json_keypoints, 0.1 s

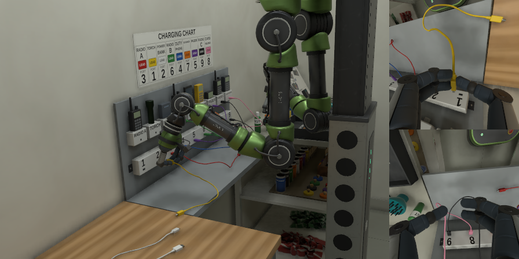R 334 -436 160, 23 0 -97, 1 100 0, 21, tips 0 -19 130, 12 19 130, -12 18 130. L 432 307 148, 23 -35 -91, 27 92 -29, 3, tips 0 10 128, 12 -10 130, -12 -10 130. Base. Camera -310 1416 646, 48 -83 -27, -87 -49 -6
{"right": {"points": [306.8, -435.2, 276.5, 334.0, -456.1, 159.7, 334.2, -414.9, 159.6], "thumb": [0.0, -19.5, 129.6], "index": [11.5, 19.1, 130.3], "middle": [-11.5, 18.5, 130.3]}, "left": {"points": [404.3, 349.4, 257.2, 435.3, 317.5, 145.2, 429.2, 296.6, 151.7], "thumb": [0.0, 9.9, 128.3], "index": [11.5, -10.1, 130.1], "middle": [-11.5, -9.9, 130.4]}, "base": [0.0, 0.0, 0.000]}

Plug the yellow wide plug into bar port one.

{"right": {"points": [306.9, -434.8, 276.4, 334.1, -455.9, 159.6, 334.3, -414.8, 159.4], "thumb": [0.0, -19.4, 129.7], "index": [11.5, 19.0, 130.2], "middle": [-11.5, 18.4, 130.4]}, "left": {"points": [423.3, 379.1, 225.5, 452.1, 308.2, 132.6, 447.9, 293.0, 144.9], "thumb": [0.0, 1.6, 123.0], "index": [11.5, -2.9, 126.7], "middle": [-11.5, -1.9, 126.3]}, "base": [0.0, 0.2, 0.000]}
